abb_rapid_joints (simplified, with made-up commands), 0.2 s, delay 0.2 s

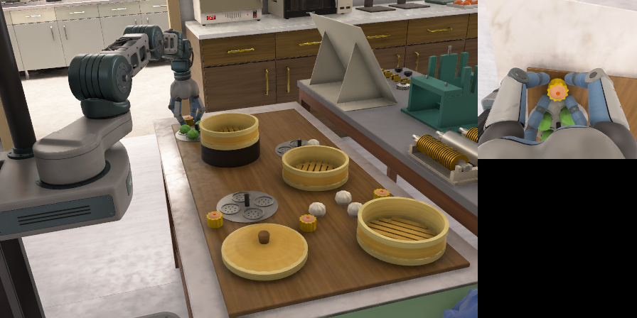R joints -60 -4 75 37 0 63 103, 392 646 744, 3 7 -100, 78 -63 -2, 46, tips 0 -32 157, 32 0 157, 0 32 158, -33 0 157. Torso joints 538. Base. Camera 215 -960 1306, 20 89 -42, 97 -24 -5
MoveAbsJ [-59.7,-3.8,75.4,37.1,-0.4,63.4,102.8], v10, fine, tool0;
g_MoveTo 45.9;
Set_thumb [0.0,-32.5,157.1];
Set_index [31.9,0.0,157.2];
Set_middle [0.0,32.4,157.7];
Set_ring [-32.5,0.0,157.2];
Set_torso [537.9];
Set_base [0.0,0.0,0.0];

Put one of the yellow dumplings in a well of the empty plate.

MoveAbsJ [-59.7,-3.9,75.3,37.1,-0.4,63.3,102.8], v10, fine, tool0;
g_MoveTo 23.5;
Set_thumb [0.0,-21.5,157.1];
Set_index [20.9,0.0,157.2];
Set_middle [0.0,20.4,157.7];
Set_ring [-21.6,0.0,157.2];
